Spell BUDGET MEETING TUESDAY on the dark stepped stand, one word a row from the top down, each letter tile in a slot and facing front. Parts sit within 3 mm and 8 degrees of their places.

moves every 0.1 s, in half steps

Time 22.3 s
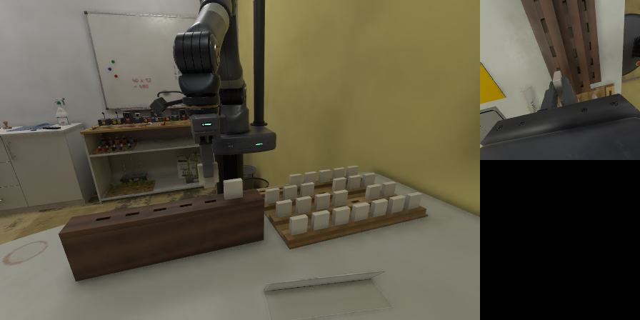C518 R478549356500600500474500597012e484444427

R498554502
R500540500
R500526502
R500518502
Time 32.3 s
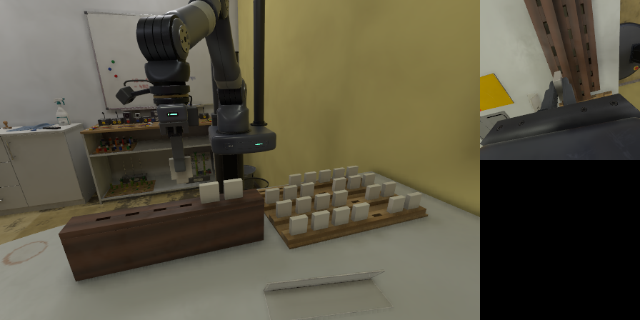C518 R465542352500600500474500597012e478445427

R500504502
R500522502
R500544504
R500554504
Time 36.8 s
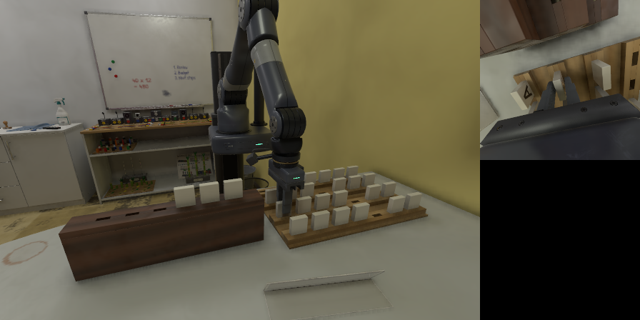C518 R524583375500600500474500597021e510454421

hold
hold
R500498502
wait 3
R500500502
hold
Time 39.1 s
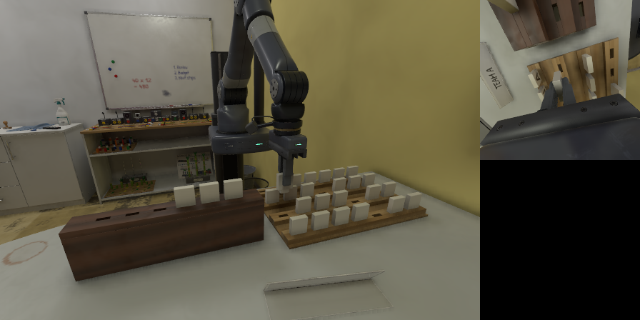C518 R524560375500600500474500597012e507441432

R451416483
R432432474
R418448469
R410462468
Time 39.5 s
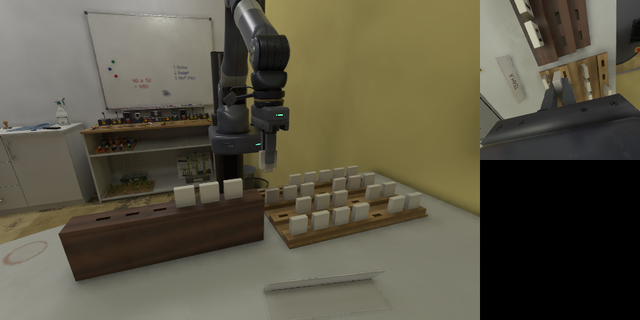C518 R510545370500600500474500597012e498436437

R406474468
R406482466
R403488464
R403490464
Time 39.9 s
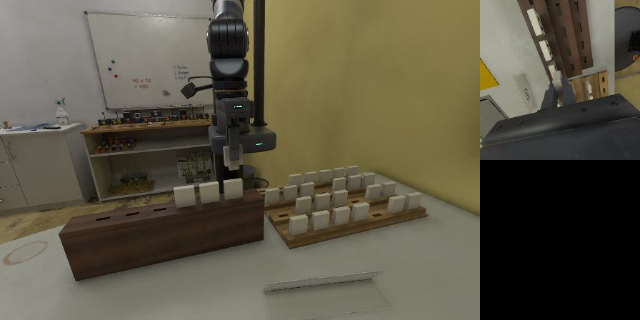C518 R489540362500600500474500597012e489437434

R401492464
R402494466
R406494466
R408496466
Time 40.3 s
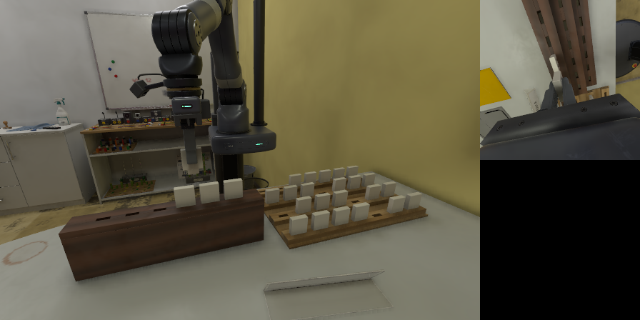C518 R468539354500600500474500597012e479442429

R418500471
R436506478
R461512487
R480512493
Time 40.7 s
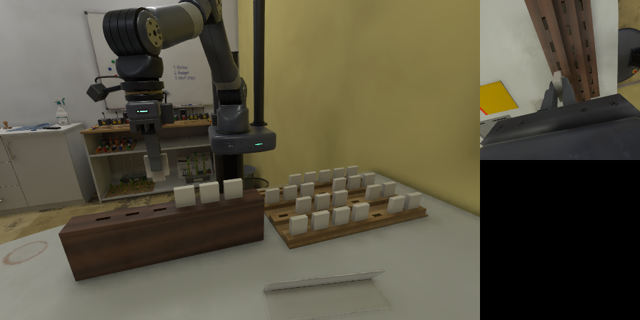C518 R453540349500600501474500597012e472449424

R492508499
R498506502
hold
R500498502
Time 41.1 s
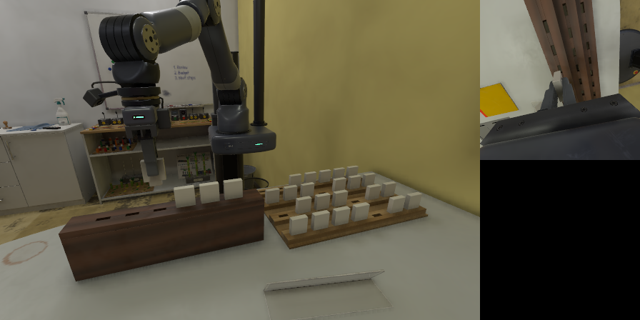C518 R452542349500600500474500597012e471450424

hold
hold
R500524502
R498550502
R498560502
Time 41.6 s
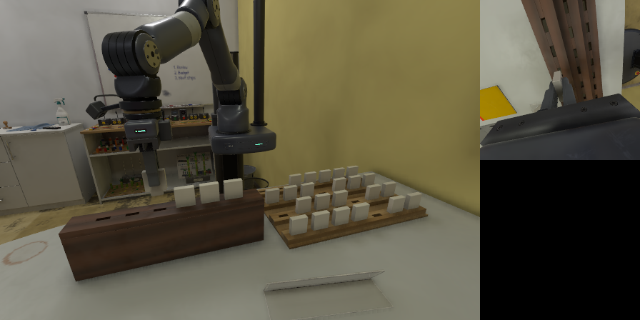C518 R452549348500600500474500597012e471452422

R500554504
R500540504
R500524502
R500516500
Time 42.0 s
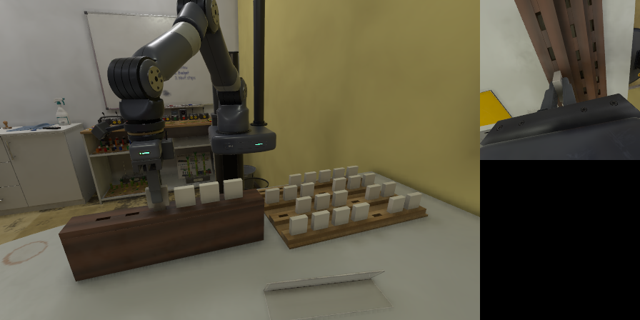C518 R452557349500600500474500597012e470456419

R500516502
hold
R500502502
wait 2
R500500502500500500510
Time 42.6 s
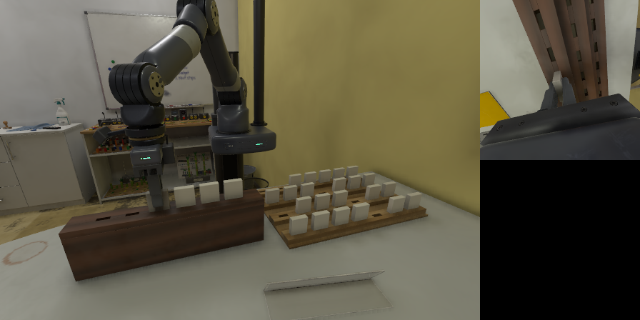C518 R452559349500600500474500597012e470457419

R500500502500500500509
hold
hold
R500484502
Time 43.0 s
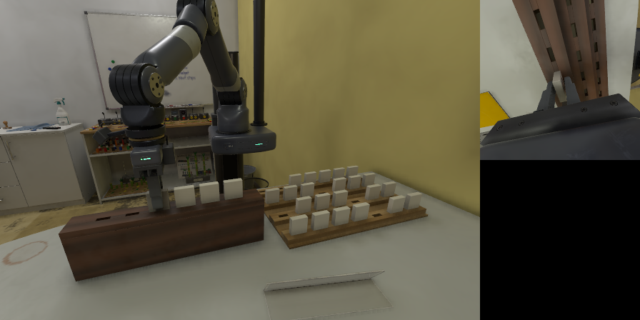C518 R452559349500600500474500597021e470457419

R500458502
R509440507
R523430519
R546444535
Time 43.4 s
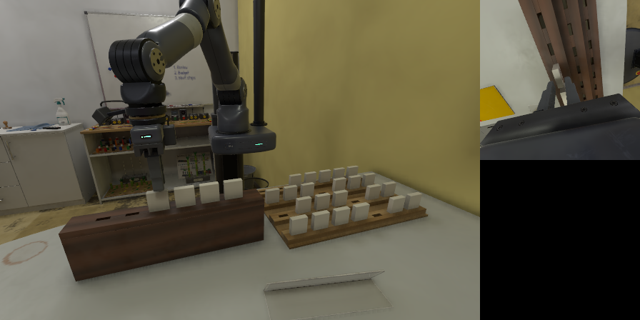C518 R455548350500600500474500597021e472450423

R571474549
R586502559
R588520562
R588532560
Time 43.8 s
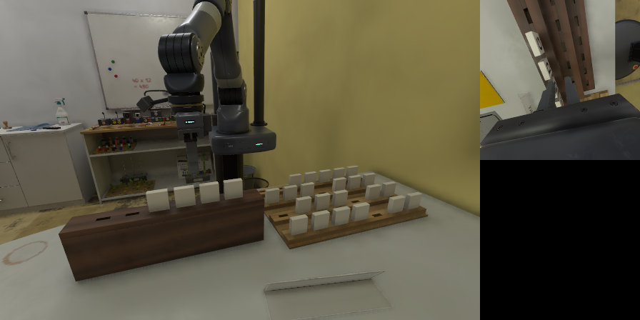C518 R472547362500600500474500597021e481440431

R586536561
R588536562
R586534561
R586536561
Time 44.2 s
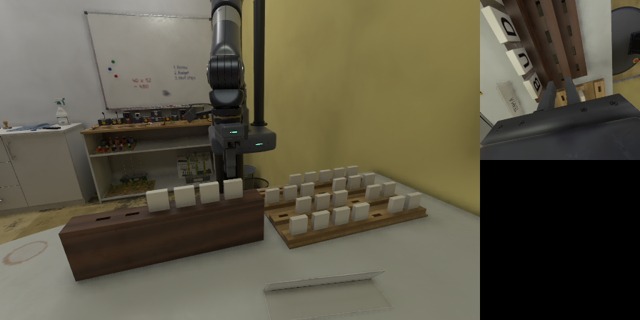C518 R491555375500600500474500597021e490437435

R586538561
R586538561
R584538557
R574542553
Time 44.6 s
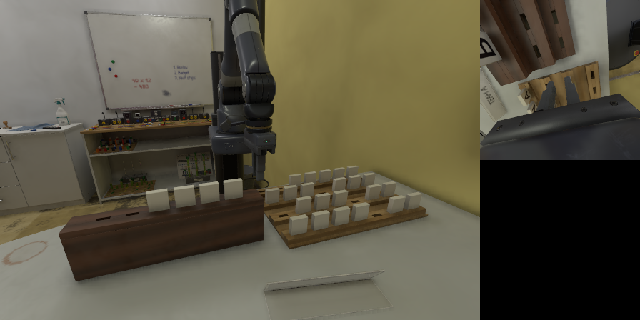C518 R511564388500600500474500597021e501437436

R557546542
R536542526
R517528511
R504516506
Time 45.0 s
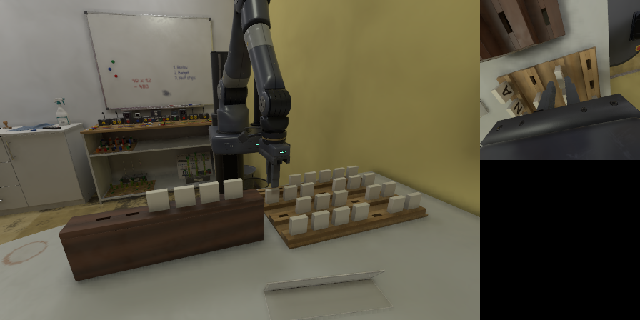C518 R520573394500600500474500597021e507440433

hold
hold
hold
R496520500
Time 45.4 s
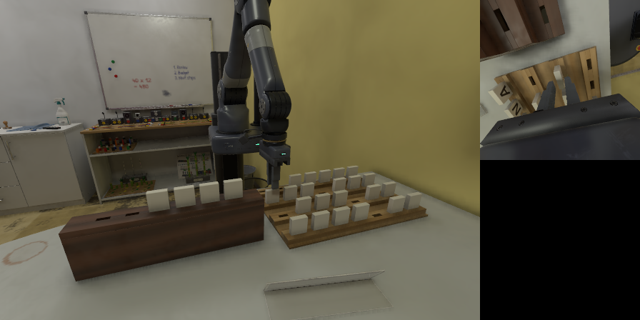C518 R520574394500600500474500597021e507441432

R496540500
R498544500
R500536500
R498520502
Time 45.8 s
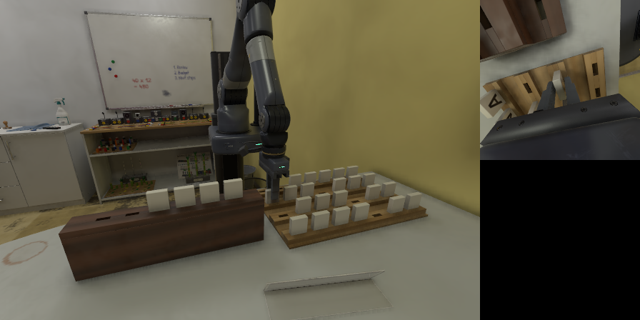C518 R520583394500600501474500597021e509447427

hold
hold
R500498500
R500498500500500500479
hold
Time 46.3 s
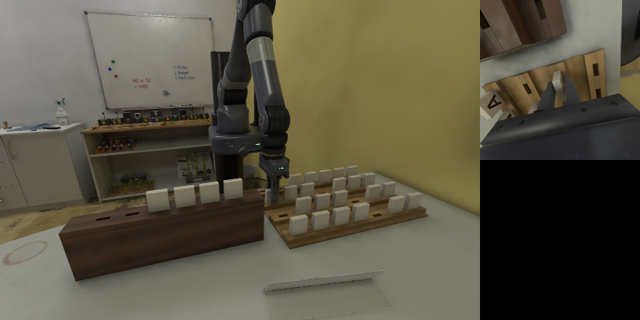C518 R520583394500600500474500597021e509447426

hold
hold
R498496502
R498476502
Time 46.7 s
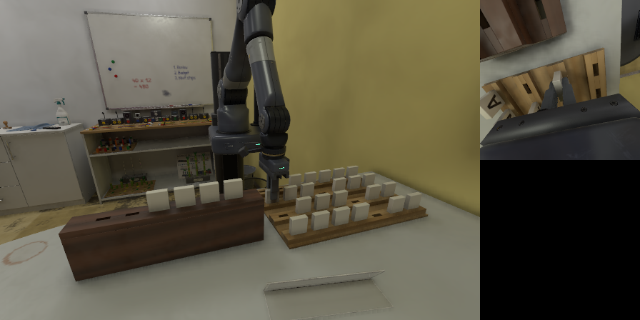C518 R520583394500600500474500597012e509447427

R496452498
R483428491
R465416480
R444426468
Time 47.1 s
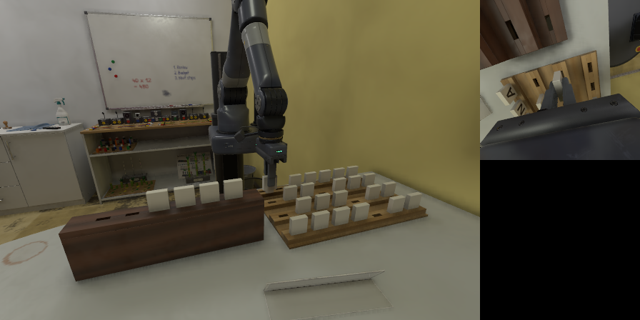C518 R516569392500600500474500597012e504439434

R427440457
R419456451
R412462448
R413466450
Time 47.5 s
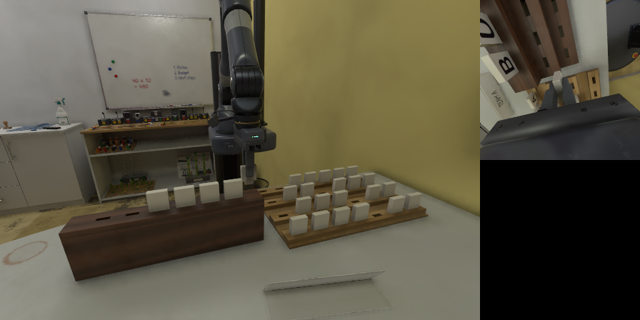C518 R499558381500600501474500597012e494436436

R412466448
R414468447
R412466448
R415468449498500500500
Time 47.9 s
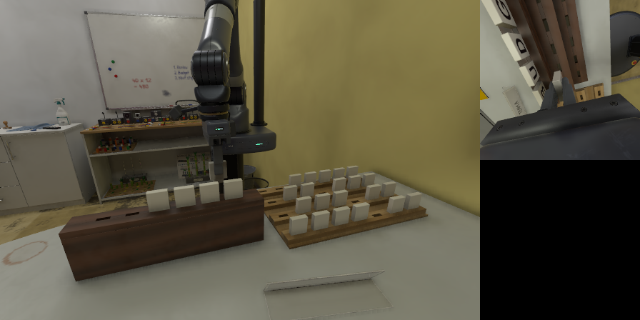C518 R480551370500600501474499597012e484438434

R412466448
R414466447
R415466449
R412466448
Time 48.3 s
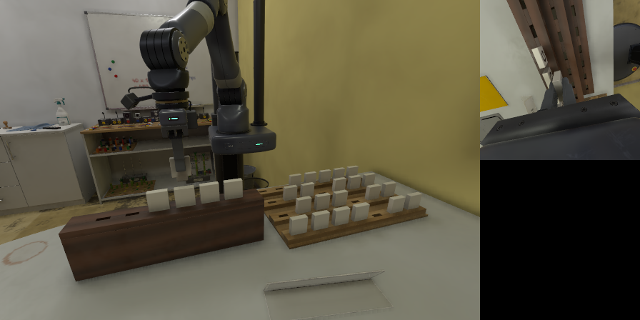C518 R460544358500600500474500597012e475443430

R415468449
R419476451
R427486457
R448502469
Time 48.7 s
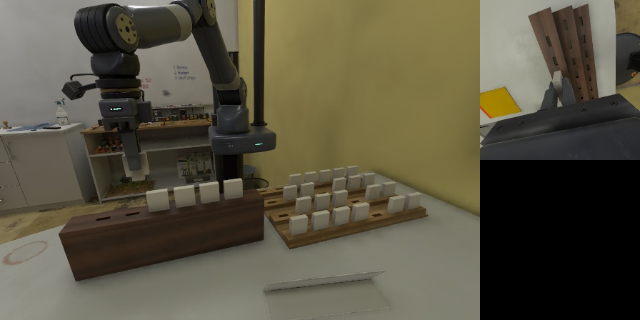C518 R442538347500600500474500597012e467452423

R473512486
R490514495
R498508500
R500504502
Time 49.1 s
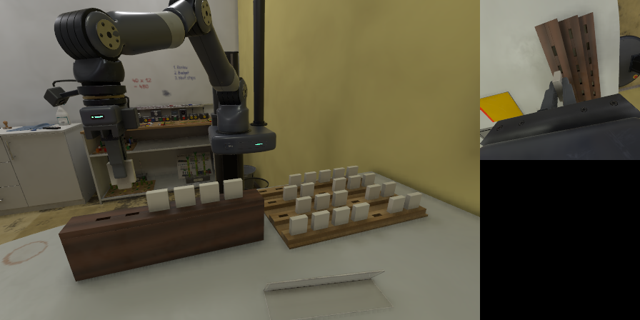C518 R439541345500600500474500597012e464456421

hold
hold
hold
R502524504
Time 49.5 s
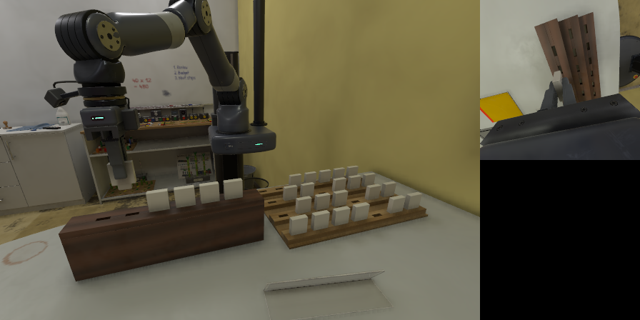C518 R439542345500600500474500597012e464456421

R504552504
R502562504
R500556502
R500544502
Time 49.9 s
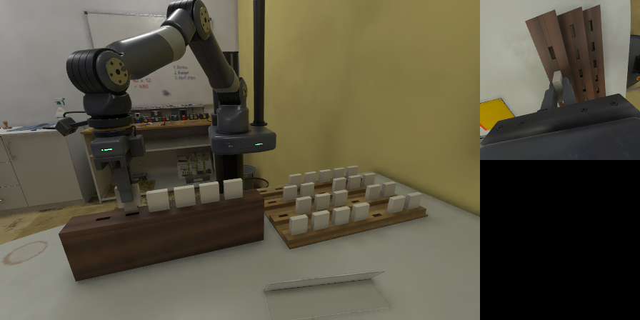C518 R439555345500600500474500597012e464460418

R500524502
R500516502
R500514502
R500508502
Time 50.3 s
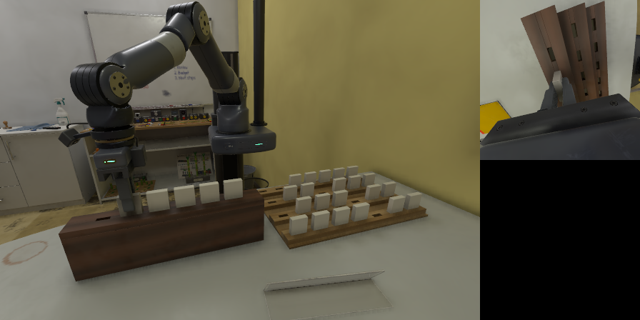C518 R439559345500600500474500597012e463463417

hold
hold
R500502502500500500510
R500502502500500500509
hold
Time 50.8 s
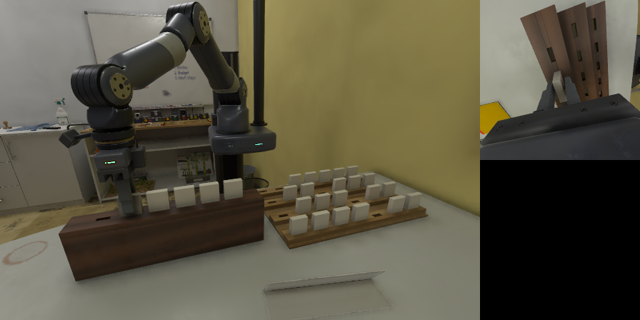C518 R439560345500600500474500597022e463463417

hold
R502484502
R500462502
R508442505
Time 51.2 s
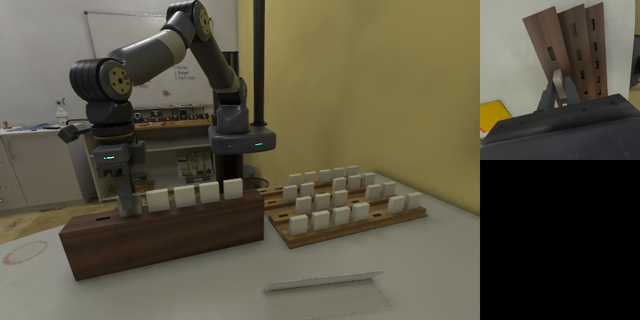C518 R439556345500600500474500597021e464461418

R521430515
R546434525
R571458537
R587484548
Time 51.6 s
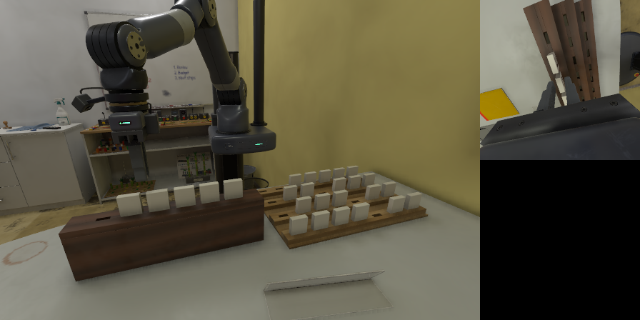C518 R449544350500600499474501597021e470450424

R591504550
R591514550
R591520550
R589522548
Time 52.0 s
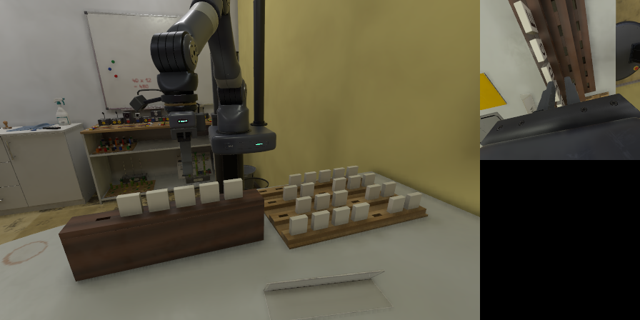C518 R469546361500600499474500597021e480441431

R589524548
R591524550
R589522550
R591522550
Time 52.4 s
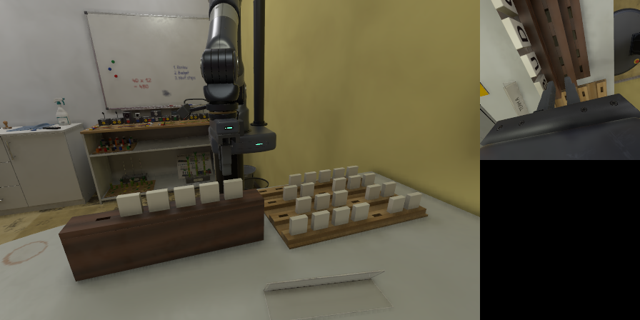C518 R489552371500600499474500597021e489437434

R589522548
R587522548
R591524550
R589524548
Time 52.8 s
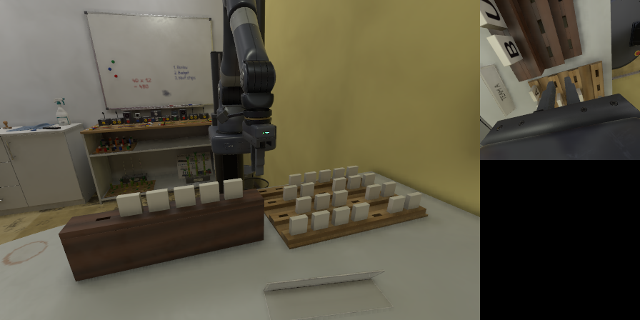C518 R510557381500600499474501597021e499436437

R589522548
R589522548
R589524548
R589526548
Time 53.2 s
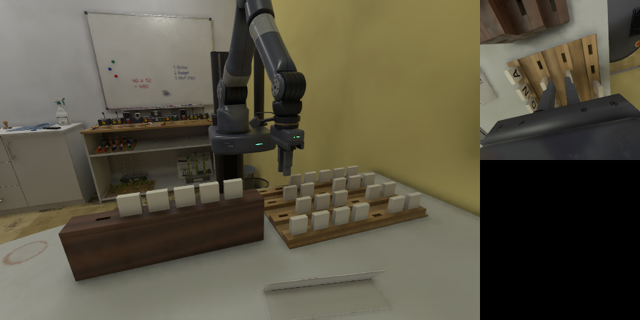C518 R530563392500600500474500597021e511437439

R587526546
R575530541
R556536532
R533534520
